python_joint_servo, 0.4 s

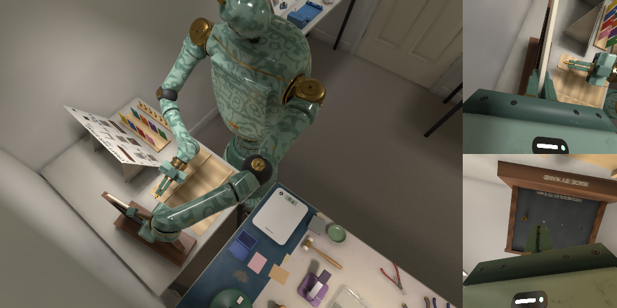R joints 46 17 -77 91 -4 -75 81, 566 -19 136, 93 11 -35, -25 89 -38, 5. L joints 91 14 -84 34 139 -83 141, 670 97 275, 14 -58 -81, -97 -23 0, 8. Torso joints 377. Base. Camera 668 477 1156, -36 -34 -87, -68 73 0
right.servo_j([0.803, 0.295, -1.349, 1.594, -0.073, -1.317, 1.407])
right.gripper.move(0.005)
left.servo_j([1.580, 0.239, -1.470, 0.588, 2.428, -1.446, 2.461])
left.gripper.move(0.008)
torso.move(0.377)
base.move(0.000, 0.000, 0.000)

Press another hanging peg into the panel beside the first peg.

right.servo_j([0.906, 0.143, -1.403, 1.231, -0.314, -1.089, 1.549])
right.gripper.move(0.000)
left.servo_j([1.566, 0.222, -1.469, 0.554, 2.426, -1.446, 2.440])
left.gripper.move(0.000)
